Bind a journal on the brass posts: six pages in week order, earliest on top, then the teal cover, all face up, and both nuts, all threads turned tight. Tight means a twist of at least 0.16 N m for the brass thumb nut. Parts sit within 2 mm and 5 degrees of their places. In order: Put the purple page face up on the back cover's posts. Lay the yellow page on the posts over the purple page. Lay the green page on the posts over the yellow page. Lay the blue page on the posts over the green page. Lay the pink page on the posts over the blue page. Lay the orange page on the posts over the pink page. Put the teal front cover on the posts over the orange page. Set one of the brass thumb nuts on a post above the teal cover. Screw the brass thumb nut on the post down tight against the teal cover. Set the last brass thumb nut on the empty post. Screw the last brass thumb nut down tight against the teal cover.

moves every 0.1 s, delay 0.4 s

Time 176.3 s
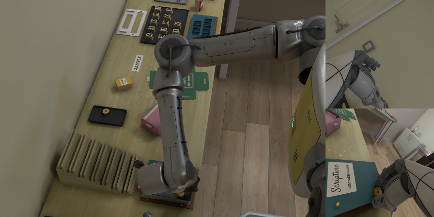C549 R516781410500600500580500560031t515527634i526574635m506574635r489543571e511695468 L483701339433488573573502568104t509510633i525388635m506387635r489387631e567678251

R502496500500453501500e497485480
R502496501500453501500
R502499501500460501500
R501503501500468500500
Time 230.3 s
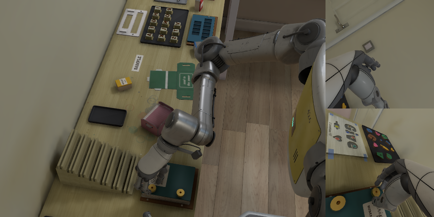C549 R495779414499600502426500433027t515529634i526572636m507572635r489545566e546733511 L483701339433488573574502568104t509510633i525388635m506387635r489387631e567677251

R498498502499455499500
R500497500499453499500
R501497499500450499500
R502497499500448498500
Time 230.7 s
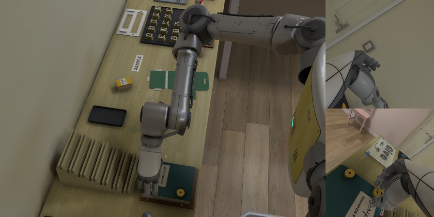C549 R495779414499600502485501401027t515529634i526572636m507573635r489544570e531704516 L483701339433488573573502568104t509510633i525388635m506387635r489387631e567677251

R502498499501446498500e480506449
R501499499501446499500
R501499499501445500500e483498445
R502499500501445500500
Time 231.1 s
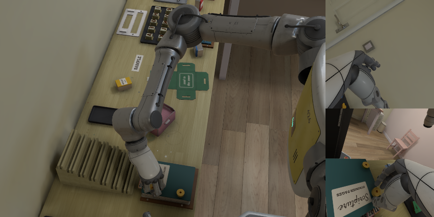C549 R494779414498600500559501419028t515529634i526572636m507573635r489544571e521696504 L483701339433488573573502568104t509510633i525388635m506387635r489387631e567677251

R502499500502446500500
R502499500502446500500e493495457
R501499500502446500500
R501501500501445500500e496492470
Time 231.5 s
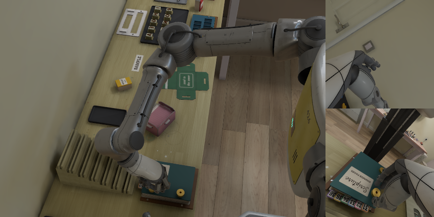C549 R494778414499600499599501485028t515529634i526572636m507573635r489544571e514697484 L483701339433488573573502568104t509510633i525388635m506387635r489387631e567677251

R502503500501446501500
R502503501501449501500
R502503500501455501500
R502502500501464501500e498490492
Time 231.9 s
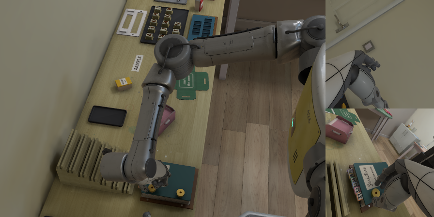C549 R494778414500600499586501551028t515529634i526572636m507573635r489544571e511695468 L483701339433488573573502568104t509510633i525388635m506387635r489387631e567678251

R502502500501474501500
R501501501500487500500
hold
hold
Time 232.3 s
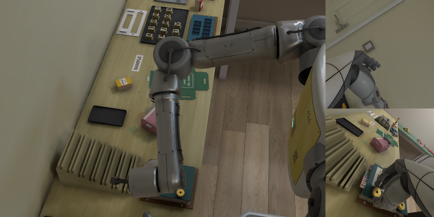C549 R494780413500600499523501597028t515529634i526572636m507573635r489544571e510692463 L483701339433488573574502568104t509510633i525388635m506387635r489387631e567678251

hold
hold
hold
hold
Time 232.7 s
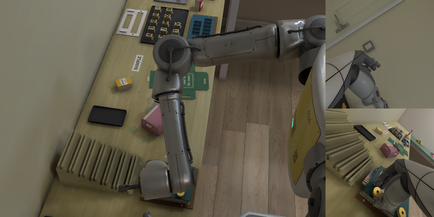C549 R494781413500600500506500600028t515529634i526572636m507573635r489544571e510690462 L483701339433488573573502568104t509510633i525388635m506387635r489387631e567678251

R501500501
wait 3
R502500501t501503500i500497500m500498500
R501501500t501505500i500494500m500496500
Rt501505500
R501500500t500499500i499494500m500496501
Rt500499500i499494500m500496501
